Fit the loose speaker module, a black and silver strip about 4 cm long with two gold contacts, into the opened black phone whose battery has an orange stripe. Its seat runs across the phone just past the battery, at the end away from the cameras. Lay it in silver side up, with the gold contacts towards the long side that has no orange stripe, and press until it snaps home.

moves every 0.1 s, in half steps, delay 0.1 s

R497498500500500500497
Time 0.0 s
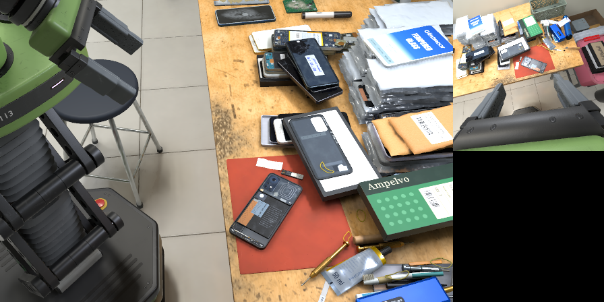C549 R465604379568573502502501400094e396510400

R509514502497498503500
R527538502494496510490
R550562505491494514500
R568578510488492514490
R578586519488492508500
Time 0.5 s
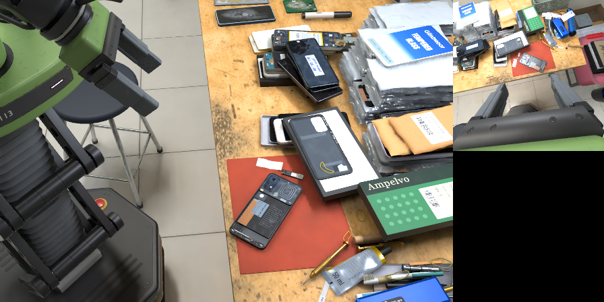C549 R473615380562578501506497400077e404513395

R585586527489492501489
R588582532492494494500
R590578536496498486490
R592576540500506482500
R592574540505514478492
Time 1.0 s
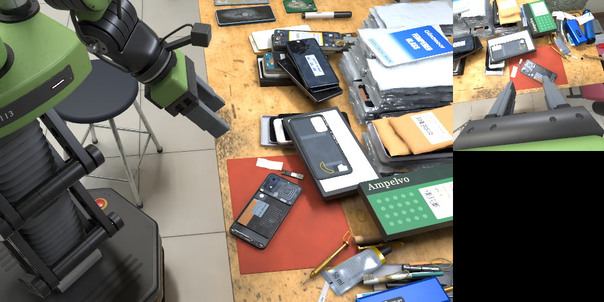C549 R500640389566575499509490401053e439535387

R589574538510520479500
R582574532511528483497
R568566525509528489500e560590522
R549552520508526494500e529588462
R527530505507520498500e509572442
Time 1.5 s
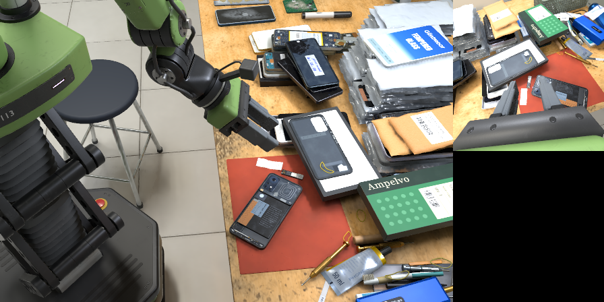C549 R520659397573567489487499401042e456560389

Re502536470
hold
hold
hold
hold
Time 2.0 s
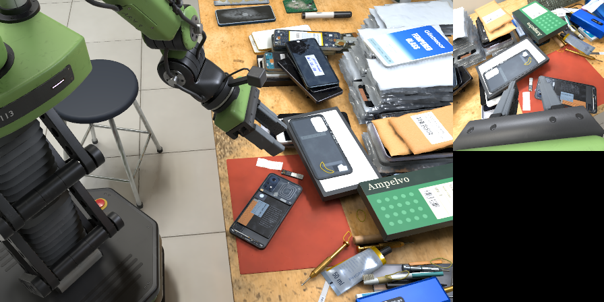C549 R522660397573567487483500401042e456564385

R498498499
hold
R503506500500502500473
R509524502500506500500e511536499
R517542504498512499500e514574486
R523554504500522497500e512608479
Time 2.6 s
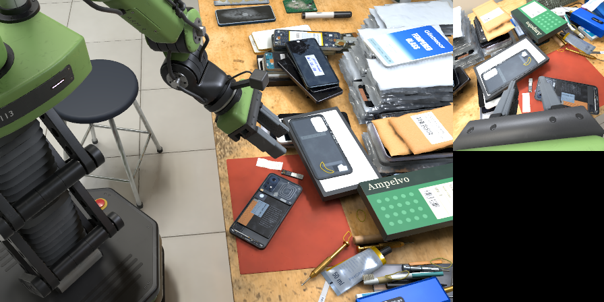C549 R523663397573567486481500402042e457567385

R521556500500526497500e511612493
R515550497500522500500e512586510
R508540499500514500500e507560514
R506526499e501540506
R503518500e497530497
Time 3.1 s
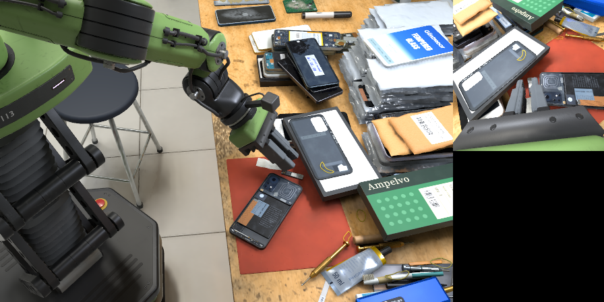C549 R529677397569567473464500407015e460591384

R500510500e497520495
R497506497e495516493
R494500492e492512485
R494498492e490514484
R497498497e495510491
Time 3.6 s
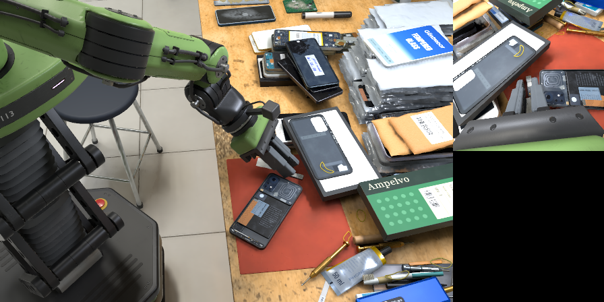C549 R529681396569567473463500407015e459596382

R499502502e495516496
R499502502e497512497
R499502502e497512500
hold
R497498500
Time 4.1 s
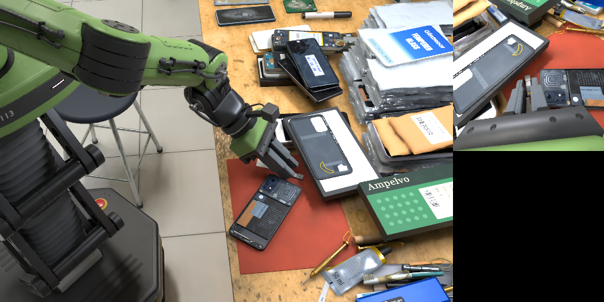C549 R529682396569567473463500407015e458599380

hold
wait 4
R494494501
hold
hold
hold
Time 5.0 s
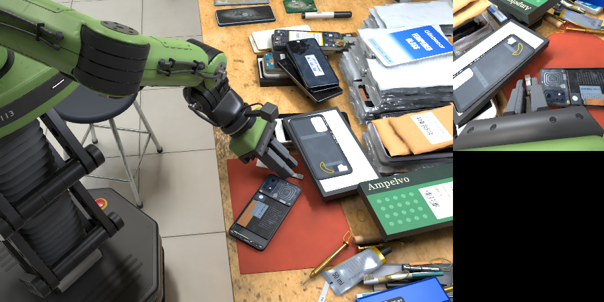C549 R528682396569567473463500407015e458599380

R500498500500500500497
hold
R497496500
hold
hold
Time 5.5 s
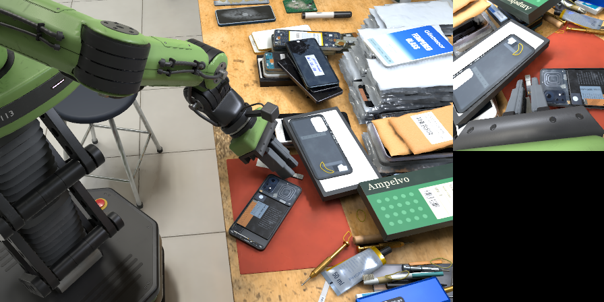C549 R529682396569567473463500407012e458599380

R497498500500500500497
hold
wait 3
R491478498497498500500e496494489
R488458495493494502500e491488480
R486452488478478513500e497464482
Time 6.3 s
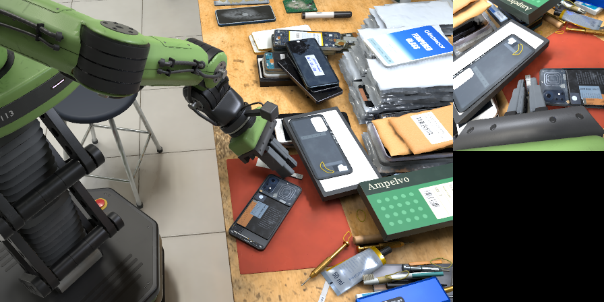C549 R528680397569567473464499407011e458599379

R483458483465460526500e498444490
R483468480459448536500
R482476477461444540500e499426502
R481482476464442543500
R481486476468440544500
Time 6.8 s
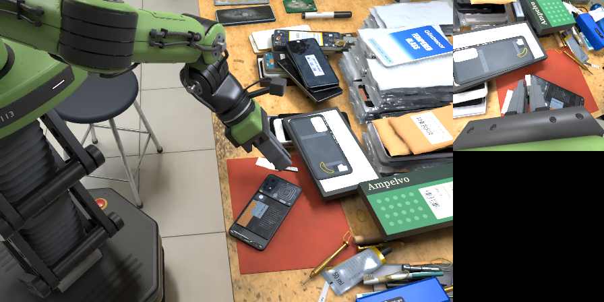C549 R524671391559577477511464407011e456581377

R481490476473438545500
R481490473477436543500
R479492472479434540500
R476494472484432538500
R476496472486430538500
